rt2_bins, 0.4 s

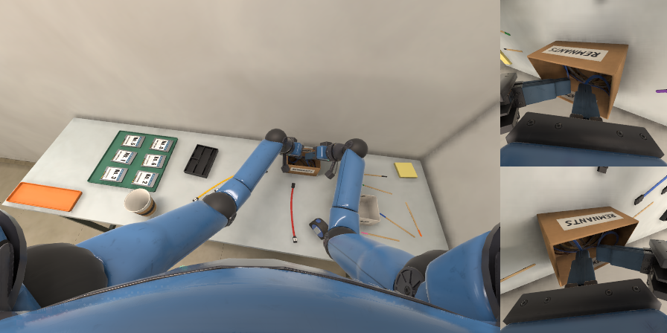R 590 -247 861, 39 46 -80, -16 89 43, 0. L 597 -203 861, 25 -54 -80, 41 81 -41, 0. Base. Camera 96 1 1596, 51 1 -86, 2 -100 0

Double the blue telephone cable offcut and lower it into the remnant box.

0 127 128 120 128 140 132 254 128 128 120 132 139 121 254 128 128 128
